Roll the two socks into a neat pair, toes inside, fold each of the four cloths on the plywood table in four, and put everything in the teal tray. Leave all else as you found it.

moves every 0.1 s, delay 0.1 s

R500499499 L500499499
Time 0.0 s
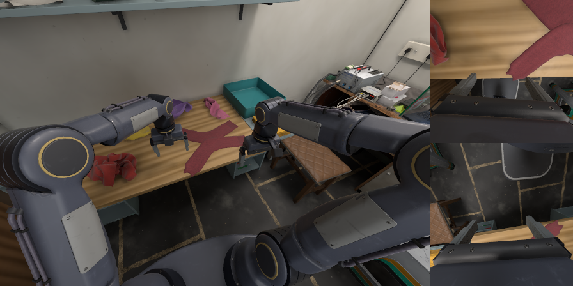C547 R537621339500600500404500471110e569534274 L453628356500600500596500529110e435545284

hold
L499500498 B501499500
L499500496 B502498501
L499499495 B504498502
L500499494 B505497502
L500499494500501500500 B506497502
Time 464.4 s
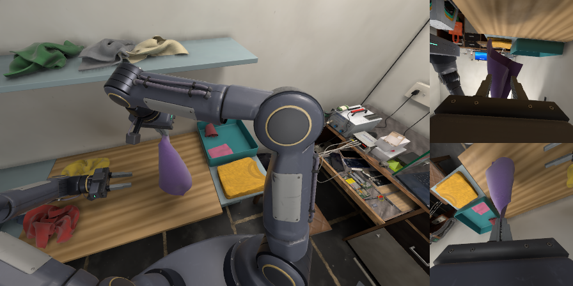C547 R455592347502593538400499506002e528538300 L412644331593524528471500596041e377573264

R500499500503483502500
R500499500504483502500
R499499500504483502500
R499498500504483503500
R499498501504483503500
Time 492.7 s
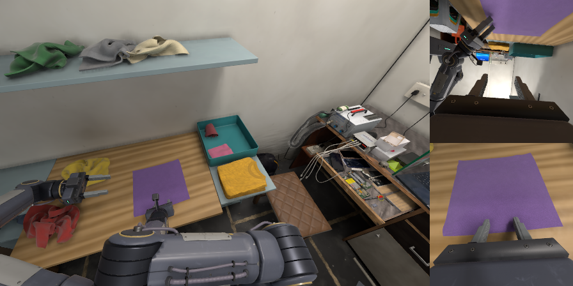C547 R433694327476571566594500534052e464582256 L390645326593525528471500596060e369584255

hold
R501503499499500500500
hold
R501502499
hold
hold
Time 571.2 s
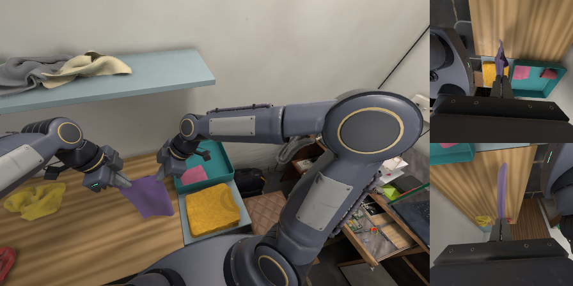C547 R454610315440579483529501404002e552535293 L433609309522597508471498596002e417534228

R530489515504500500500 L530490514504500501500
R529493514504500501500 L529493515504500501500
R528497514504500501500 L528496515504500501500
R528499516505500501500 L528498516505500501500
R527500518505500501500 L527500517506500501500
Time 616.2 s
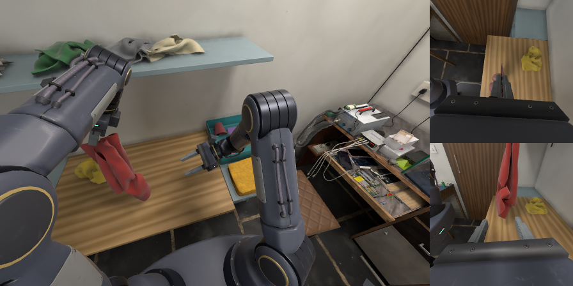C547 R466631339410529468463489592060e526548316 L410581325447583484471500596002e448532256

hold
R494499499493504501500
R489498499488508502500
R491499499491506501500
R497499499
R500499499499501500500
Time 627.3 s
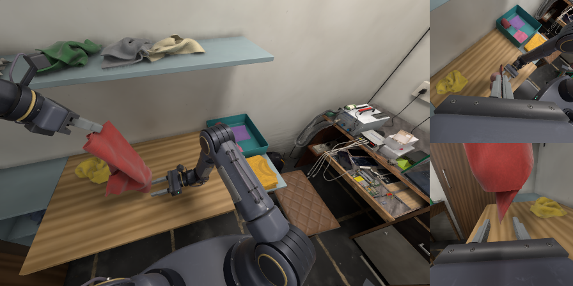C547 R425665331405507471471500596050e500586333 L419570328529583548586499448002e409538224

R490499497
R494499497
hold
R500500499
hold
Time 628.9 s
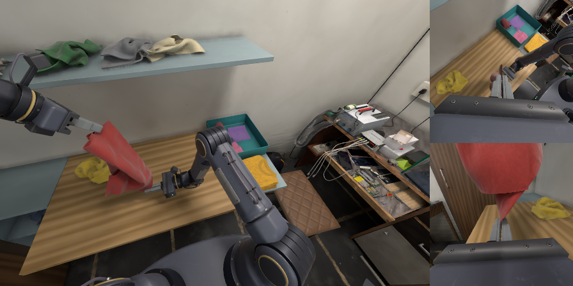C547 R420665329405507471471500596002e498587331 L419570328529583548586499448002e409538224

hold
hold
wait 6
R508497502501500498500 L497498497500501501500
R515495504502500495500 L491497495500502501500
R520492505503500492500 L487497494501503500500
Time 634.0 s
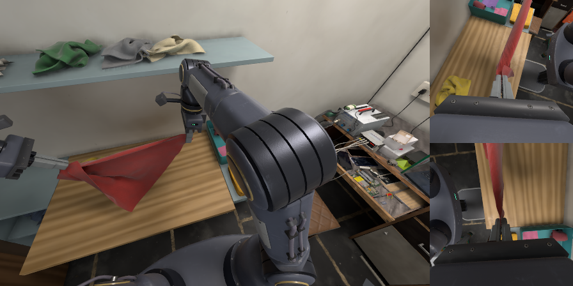C547 R475599345480598494471500596002e517534276 L384599317551581530551499414002e379562226

hold
hold
hold
hold
hold
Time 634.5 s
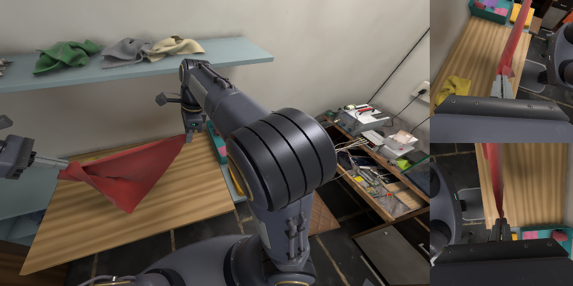C547 R475599345480598494471500596002e517534276 L384599317551581530551499414002e379562226

hold
hold
hold
hold
hold
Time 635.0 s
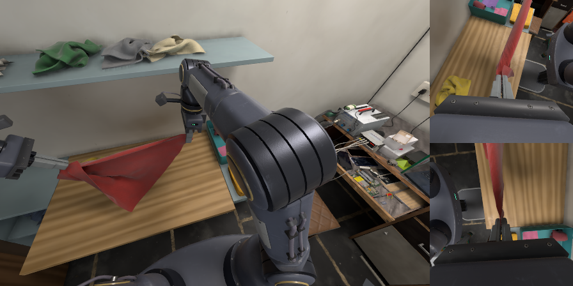C547 R475599345480598494471500596002e517534276 L384599317551581530551499414002e379562226

hold
hold
hold
hold
hold
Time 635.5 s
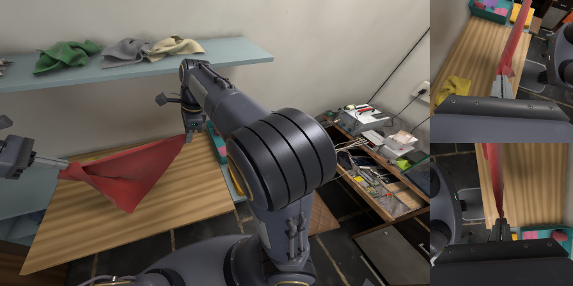C547 R475599345480598494471500596002e517534276 L384599317551581530551499414002e379562226

hold
hold
hold
hold
hold
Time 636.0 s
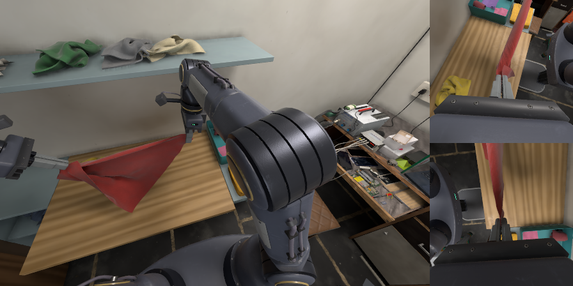C547 R475599345480598494471500596002e517534276 L384599317551581530551499414002e379562226

hold
hold
hold
R500487499501500498500 L515511503
R498474498502500495500 L528523507
R497469498502500494500 L532527508
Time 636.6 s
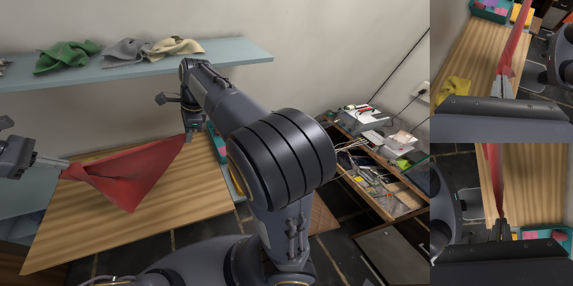C547 R474597345481598494471500596002e516534276 L386600318551581530552500414002e379562226

R497471498502500494500 L529524507
R497475498501500494500 L525520506
R497476498501500494500 L521517505501500500518
R498478498 L517514504
R499480498 L513511502500500500538
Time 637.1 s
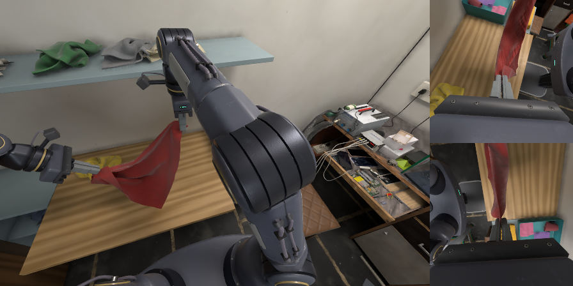C547 R472582344492600497471500596002e512535276 L400613322550581530552500414002e378563227

R499482498 L511508501
R499484498 L507505501499499500540e502498503
R500488499 L500501499496494499500
R500491499 L494498497493489497515
R500492499 L487495495491486496500
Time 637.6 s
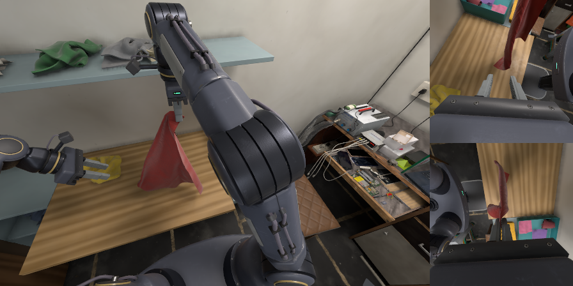C547 R471573344493600497471501596002e511536279 L403617323550581530554497416042e379562228

R500493498 L482494493491485496500
R501494499 L480492493491486496500
R501495499 L481493493491486496505
R501496499 L485495495491486496500
R501497499 L490496496490485496500
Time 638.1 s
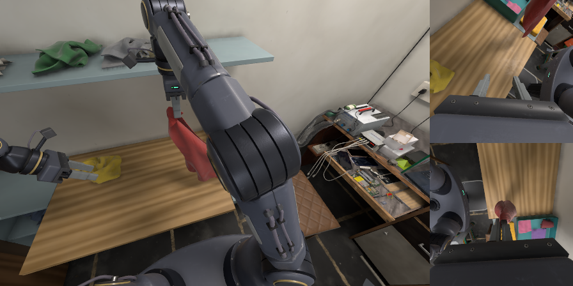C547 R470570343493600497471501596002e510536280 L393614320549582529575478437050e382558227

L496497498490486495500
L501499499490487493500
L502501499489486492500
L503502500489486493500
L504502500489486493500e501497508
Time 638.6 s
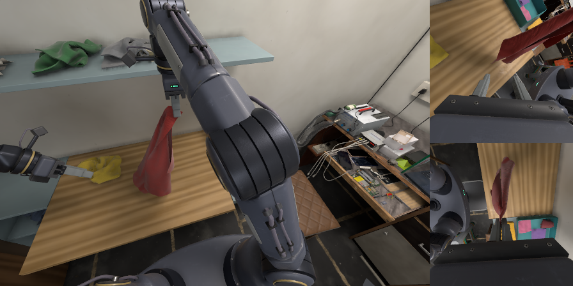C547 R470569343493600497471501596002e510537280 L391614319551582526584459465050e383557229

L505502500489487492503e501498507
L504502500489486492500
L505503500489486492500
L505504500490487493500
L506504500490487493500
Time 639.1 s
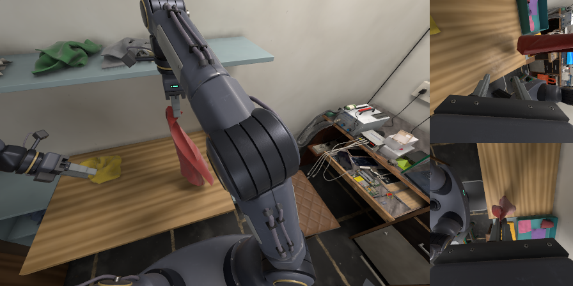C547 R470570343493600497471501596002e510536280 L393616320556579524582444493051e383557232

L506504501489486492500
L506504501489486492500e493508502
L506504501489486492500e493508501
L506504500489486493500
L507504500489486493503
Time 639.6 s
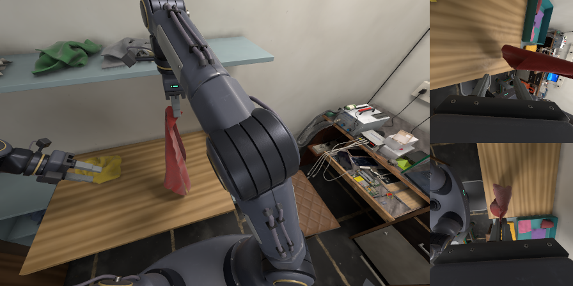C547 R470570343493600497471501596002e511536280 L395618321562575523570434527053e381559233

L507504501489486492500e493508500
L507504501489486492500e492509499
L506504501489487492500e496505501
L507503501489489491500e495507504
L507503501488491489500e489515505
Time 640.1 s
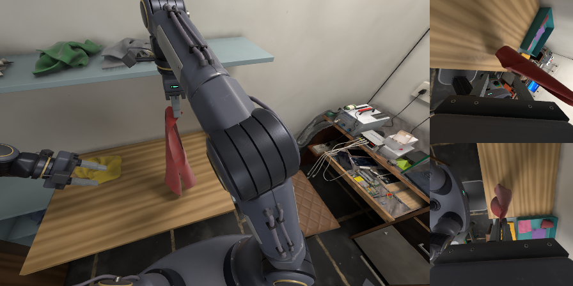C547 R470570343493600497471501596002e511536280 L398621322566571524552433554056e379561233

L507503501487492488500e488517506
L508503501487492489500e491514507
L509503501487492489500e490516505
L509502501487492488500e489518505
L508503502487492488500
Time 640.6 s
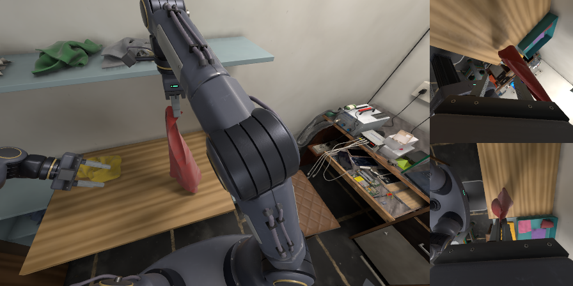C547 R470570343493600497471501596002e510536280 L402623323577560520525442577056e373570237

L509503502487492489500
L511503502487491489500e491516502
L511503501488492488503e490518500
L510503501488492488500e493514502
L510503502487492488500
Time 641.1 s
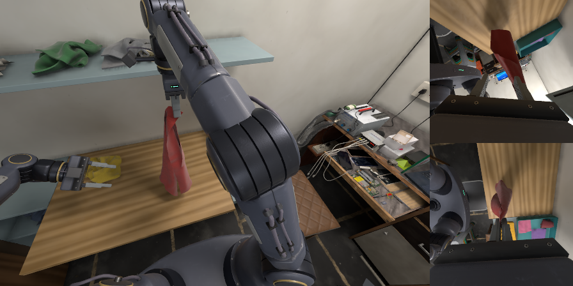C547 R470570343493600497471501596002e510536280 L406625324586548520504456590056e369577238

L512503503487492489500
L512503502487492489500
L511503502487491489500e494515497
L511503502487491489500e493518496
L512503502487492488500e495513498
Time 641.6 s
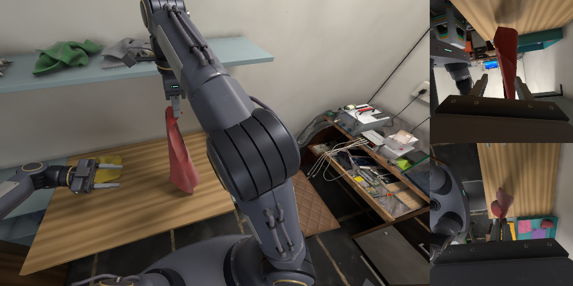C547 R470570343493600497471501596002e510536280 L411627325591534523482481597059e367582238

L512502503488492489500
L508502501493495493500
hold
L501499499
hold
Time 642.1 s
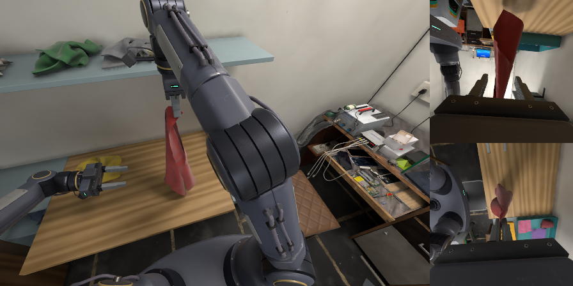C547 R470570343493600497471501596002e511536280 L415629327593524528471500596059e366586237

hold
hold
hold
L502499499
hold
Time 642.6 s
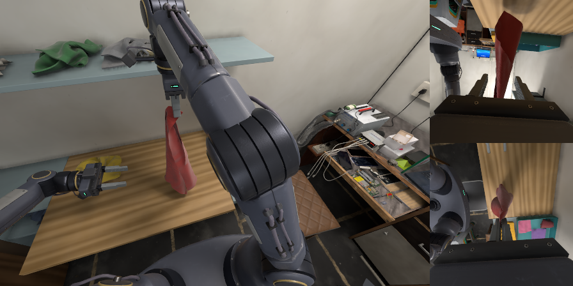C547 R470570343493600497471501596002e511536280 L415628327593524528471500596059e366586237

hold
hold
hold
hold
hold
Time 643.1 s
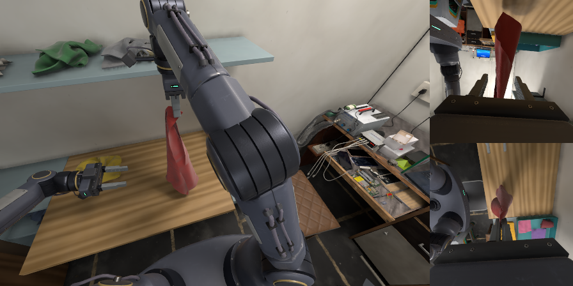C547 R470570343493600497471501596002e511536280 L415628327593524528471500596059e366585237

hold
hold
hold
hold
hold
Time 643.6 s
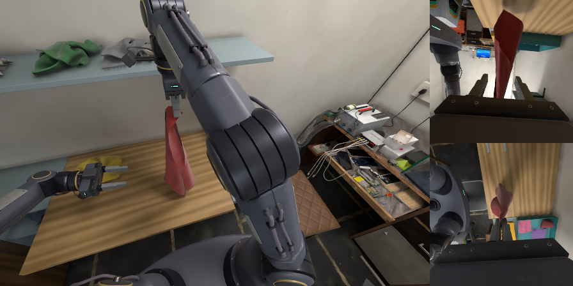C547 R470570343493600497471501596002e511536280 L415628327593524528471500596059e366585237

hold
hold
hold
hold
hold
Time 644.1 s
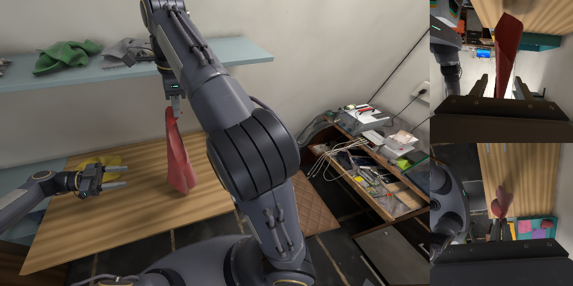C547 R470570343493600497471501596002e511536280 L415628327593524528471500596059e366585237

hold
hold
hold
hold
hold
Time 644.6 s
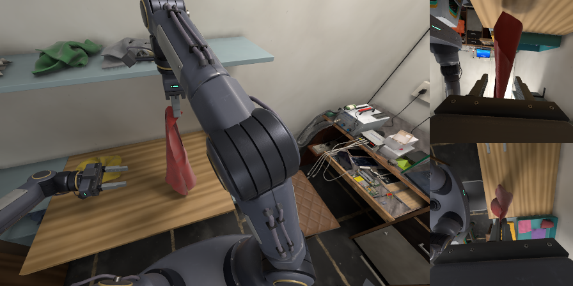C547 R470570343493600497471501596002e511536280 L415628327593524528471500596059e366585237

hold
hold
hold
hold
hold
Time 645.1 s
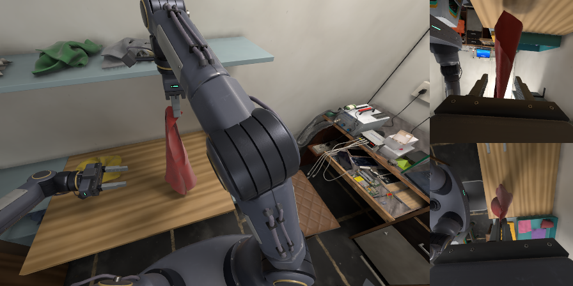C547 R470570343493600497471501596002e511536280 L415628327593524528471500596059e366585237

hold
hold
hold
hold
hold
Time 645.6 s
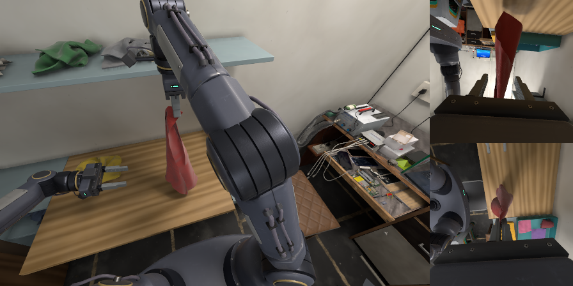C547 R470570343493600497471501596002e511536280 L415628327593524528471500596059e366585237

hold
hold
hold
hold
hold
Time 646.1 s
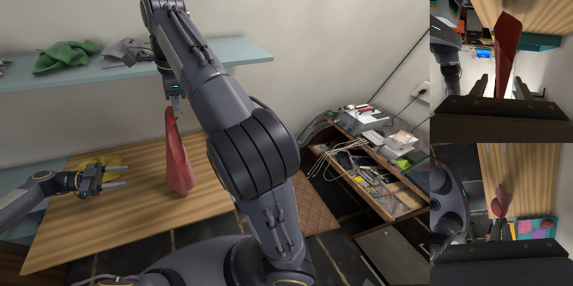C547 R470570343493600497471501596002e511536280 L415628327593524528471500596059e366585237

hold
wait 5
R502498498502493499500
R502497498503486498500
R502496498503483497500
R503497499503483497500
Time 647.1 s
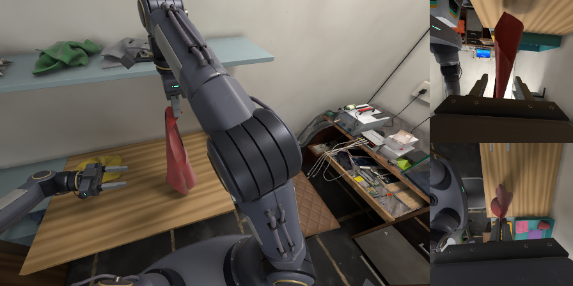C547 R470569343495600499459499591002e511536280 L415628327593524528471500596059e366585237

R503497499503483498500
R503497498503483498500e498500497
R503497498503483497500
R502497498503483497500
R502496499503483498500
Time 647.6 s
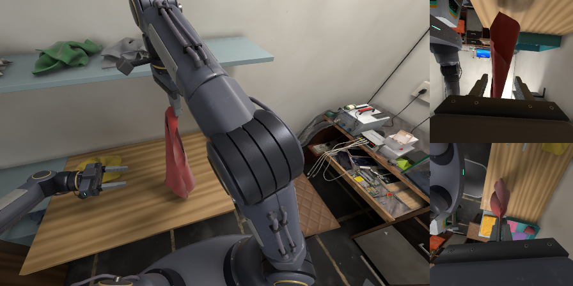C547 R471568343500600504433497574002e511536278 L415628327593524528471500596059e366585237

R503496499503483498500
R503497498503483497500
R502497498503484497500
R502497499503484498500
R502497499503483498500
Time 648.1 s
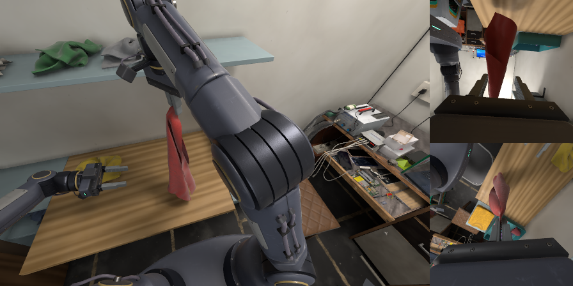C547 R471566343502600509415497553002e513535277 L415628327593524528471500596059e366585237

R503497499503483497500
R503497499503483497500
R502497499503483498500
R502496499503484498500
R503496499504484500500
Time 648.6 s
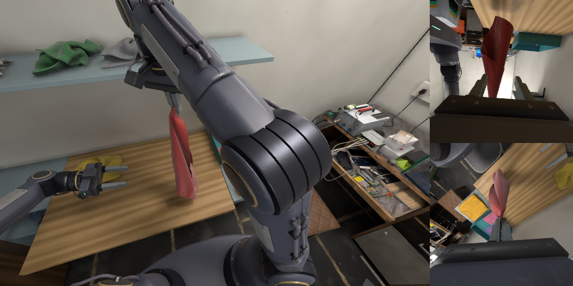C547 R472565343503599516402499521002e517533275 L415628327593524528471500596059e366585237

R502497499506485502500
R503497499507485503500
R502497499507485503500
R502497499507485503500
R502497499507485503500
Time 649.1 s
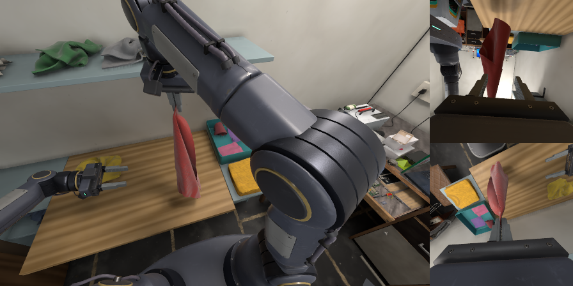C547 R472564343495597526400496496002e525531272 L415628327593524528471500596059e366585237

R502496499507485503500
R503496499507485503500
R503497499507486503500
R502497500507485503500
R502496500507485503500e520499497
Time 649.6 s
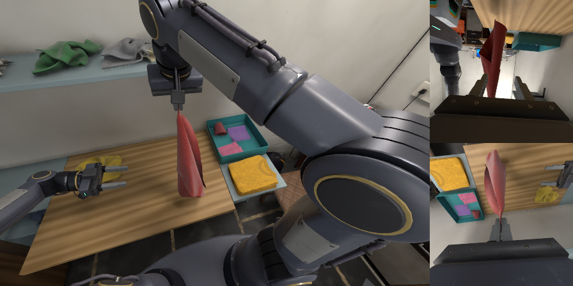C547 R472562343481592534405493468002e537529269 L415628327593524528471500596059e366586237

R502496499507485503500
R502497499507485503500
R503497499507485503500
R503497499506485503500
R502497499506485503500
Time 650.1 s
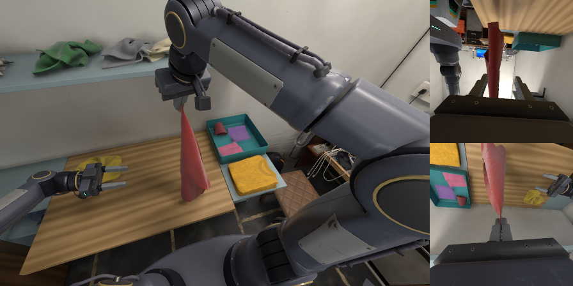C547 R473561343466586539418494442002e549529269 L415629327593524528471500596059e366586237

R502497500507485503500
R502498499507485503500
R502498499507485503500
R502497499507485504500
R502497499505486506500
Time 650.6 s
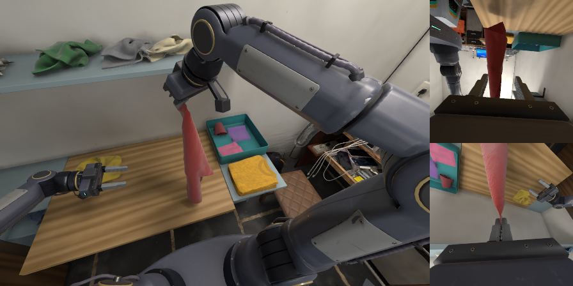C547 R473560343450578537440499420002e562532272 L415628327593524528471500596059e366586237

R501497499503487509500
R501498500501487510500
R502498499501487510500
R502498499502487510500
R502498499502487511500
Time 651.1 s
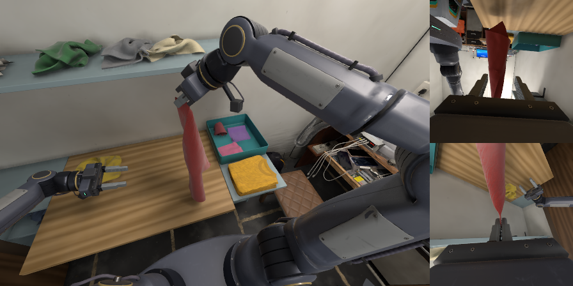C547 R473559343430567526461495408002e569534273 L415628327593524528471500596059e366586237

R501498500501487511500
R501498500501487510500
R501498499502487510500 L501499500
R501498499502487510500
R501498500502487511500
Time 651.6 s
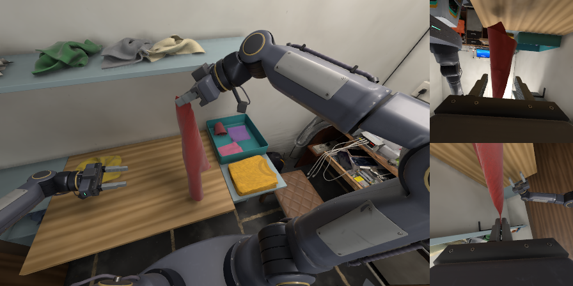C547 R473558343415552509485492401002e566533273 L415628327593524528471500596059e366586237

R500498500502487511500 L501499499
R501498499502487511500
R501497499502487510500
R501497499502487510500
R500498500502487510500
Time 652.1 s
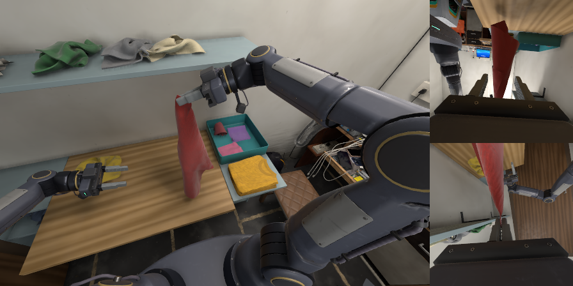C547 R473558344407536491507494400002e557531277 L415628327593524528471500596059e366586237

R501499500501492507500e481500511
hold
hold
hold
hold
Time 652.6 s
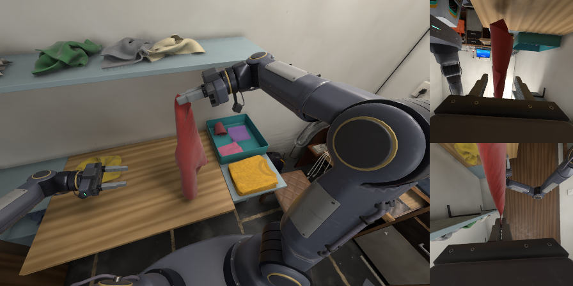C547 R472557344406527480520497402002e550531281 L415628327593524528471500596059e366585237

R501499499501495504500
R501499499502490507500
R501499500501492506500
R501499500
hold
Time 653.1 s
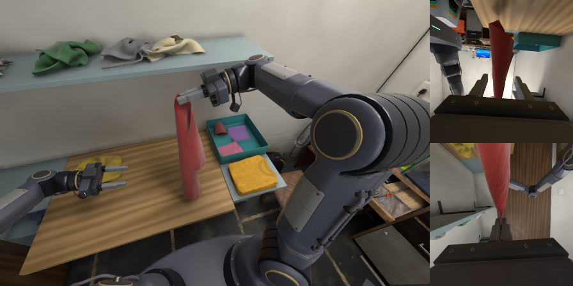C547 R472557344406521472529500404002e546531285 L415628327593524528471500596059e366585237

hold
hold
hold
hold
hold
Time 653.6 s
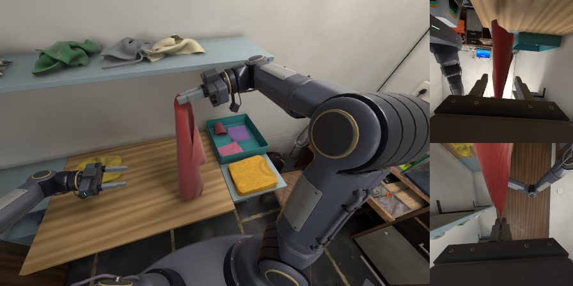C547 R472557344406521472529500404002e546532285 L415628327593524528471500596059e366585237

hold
hold
hold
hold
hold
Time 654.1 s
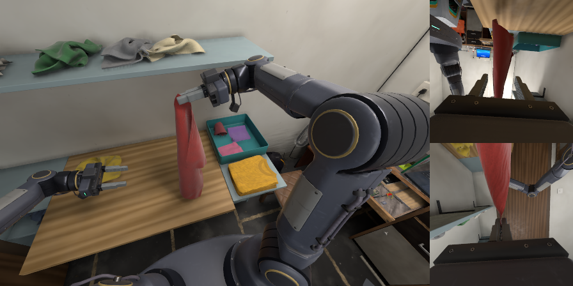C547 R472557344406521472529500404002e546532285 L415628327593524528471500596059e366585237

hold
hold
hold
hold
hold
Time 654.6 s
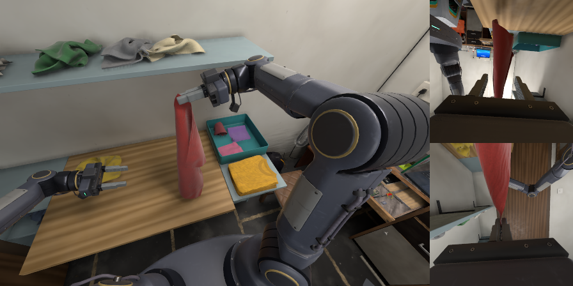C547 R472557344406521472529500404002e546532285 L415628327593524528471500596059e366585237

hold
hold
hold
hold
hold
